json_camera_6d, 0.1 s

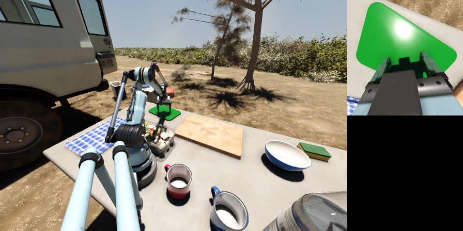R -78 -47 967, 0 73 68, 100 -1 1, 85. Camera 489, 0 -85 -52
{"arm": {"position": [-0.078, -0.047, 0.967], "rotation": [-0.017, -0.681, 0.732, 1.000, -0.009, 0.015], "gripper": 0.085}}

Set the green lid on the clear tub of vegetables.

{"arm": {"position": [-0.081, -0.061, 0.994], "rotation": [-0.078, -0.683, 0.726, 0.997, -0.042, 0.067], "gripper": 0.085}}
